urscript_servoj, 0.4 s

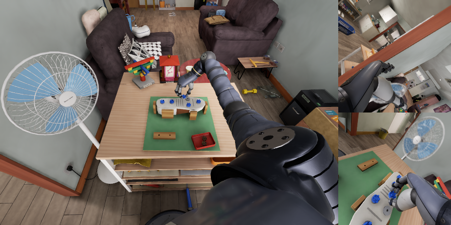R joints 37 42 3 58 69 -99 -81, 540 -477 931, -1 1 -100, 43 90 1, 18, tips 15 31 125, 24 63 126, 6 64 125, -10 42 56, -22 42 51. L joints 18 28 51 119 82 -78 68, 459 419 1293, 52 -84 13, -85 -52 3, 96, tips 15 12 123, 21 -106 124, 4 -106 125, -13 -107 122, -28 -104 102. Torso joints 759. Base. Head -37 49. Camera 113 -48 1467, 53 -40 -75, -60 -80 0
servoj([0.6456, 0.7375, 0.0464, 1.0069, 1.2077, -1.7284, -1.4100]) # right
rq_move(208) # right
set_thumb([0.015, 0.031, 0.125]) # right
set_index([0.024, 0.063, 0.126]) # right
set_middle([0.006, 0.064, 0.125]) # right
set_ring([-0.010, 0.042, 0.056]) # right
set_little([-0.022, 0.042, 0.051]) # right
servoj([0.3125, 0.4907, 0.8982, 2.0722, 1.4390, -1.3582, 1.1844]) # left
rq_move(0) # left
set_thumb([0.015, 0.012, 0.123]) # left
set_index([0.021, -0.106, 0.124]) # left
set_middle([0.004, -0.106, 0.125]) # left
set_ring([-0.013, -0.107, 0.122]) # left
set_little([-0.028, -0.104, 0.102]) # left
set_torso([0.759])
set_base([0.000, 0.000, 0.0000])
set_head([-0.6478, 0.8504])

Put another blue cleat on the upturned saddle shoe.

servoj([0.8234, 0.7574, -0.0364, 0.7236, 1.1647, -1.7410, -1.6286]) # right
rq_move(247) # right
set_thumb([0.017, 0.043, 0.122]) # right
set_index([0.023, 0.056, 0.124]) # right
set_middle([0.006, 0.059, 0.124]) # right
set_little([-0.021, 0.041, 0.052]) # right
set_base([0.000, 0.000, -0.0002])
set_head([-0.6465, 0.8502])
